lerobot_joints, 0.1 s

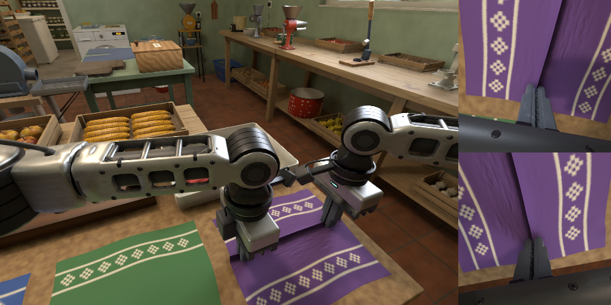R joints 88 69 -94 120 87 -86 -49, 371 -279 793, 0 0 -100, 98 18 0, 2. L joints 84 -1 -89 94 84 -91 16, 339 -91 793, 0 0 -100, -98 -19 0, 2. Torso joints 276. Base. Head -12 35. Camera 126 -18 1166, 80 -17 -57, -21 -98 0
{"right_j1.pos": 88.2, "right_j2.pos": 68.8, "right_j3.pos": -93.6, "right_j4.pos": 120.2, "right_j5.pos": 86.9, "right_j6.pos": -85.6, "right_j7.pos": -49.1, "right_grip.pos": 2, "left_j1.pos": 83.9, "left_j2.pos": -0.8, "left_j3.pos": -89.4, "left_j4.pos": 94.4, "left_j5.pos": 84.0, "left_j6.pos": -91.0, "left_j7.pos": 15.8, "left_grip.pos": 2, "t1.pos": 275.8, "forward.pos": 0.0, "left.pos": 0.0, "turn_left.pos": 0.0, "pan.pos": -12.0, "tilt.pos": 35.0}

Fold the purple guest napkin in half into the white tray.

{"right_j1.pos": 88.4, "right_j2.pos": 68.9, "right_j3.pos": -93.4, "right_j4.pos": 120.2, "right_j5.pos": 87.1, "right_j6.pos": -86.0, "right_j7.pos": -49.1, "right_grip.pos": 4, "left_j1.pos": 84.0, "left_j2.pos": -1.1, "left_j3.pos": -89.3, "left_j4.pos": 94.1, "left_j5.pos": 84.4, "left_j6.pos": -91.5, "left_j7.pos": 15.8, "left_grip.pos": 4, "t1.pos": 275.8, "forward.pos": -0.1, "left.pos": 0.0, "turn_left.pos": 0.0, "pan.pos": -11.8, "tilt.pos": 35.0}
